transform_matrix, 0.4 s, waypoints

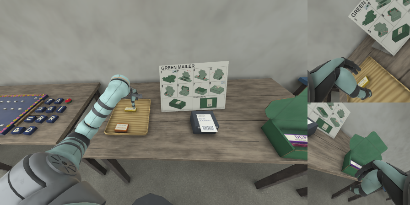R 454 -334 954, 14 -1 -99, 99 -6 14, 22, tips 13 22 104, 18 57 105, 4 57 105. L 469 397 935, -1 0 -100, -89 -46 1, 53, tips 13 -6 105, 18 -72 106, 3 -72 105. Base. Head 31 36. Camera 142 44 1358, 60 42 -68, 51 -86 -8
right matrix: 0.061 0.988 0.141 0.454 0.998 -0.060 -0.005 -0.334 0.003 0.141 -0.990 0.954; gripper: 0.022; thumb: 0.013 0.022 0.104; index: 0.018 0.057 0.105; middle: 0.004 0.057 0.105
left matrix: 0.455 -0.890 -0.006 0.469 -0.890 -0.455 -0.003 0.397 0.000 0.007 -1.000 0.935; gripper: 0.053; thumb: 0.013 -0.006 0.105; index: 0.018 -0.072 0.106; middle: 0.003 -0.072 0.105
base: 0.000 0.000 0.000
head: 0.541 0.629

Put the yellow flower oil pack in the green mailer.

right matrix: 0.061 0.988 0.141 0.453 0.998 -0.060 -0.007 -0.333 0.002 0.141 -0.990 0.955; index: 0.018 0.056 0.105
left matrix: 0.398 -0.918 -0.004 0.504 -0.918 -0.398 0.004 0.496 -0.005 0.002 -1.000 0.866; gripper: 0.054
